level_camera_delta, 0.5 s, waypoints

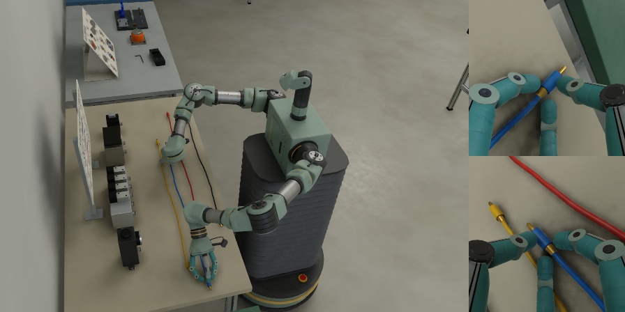R -236 1383 1512, -22 71 67, 22 70 -68, 22, tips 0 -20 147, 16 7 145, -17 7 146. L -23 1383 863, 22 71 -67, 23 -71 -67, 22, tips 0 20 146, 17 -7 146, -17 -7 146. Base. Camera 1400, 4 67 74, 100 -6 0

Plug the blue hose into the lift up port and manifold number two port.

R500503501500500500506t500500500i502507502m499507502 L501503499501501500479t500500500i485505494m515506494 B500500500
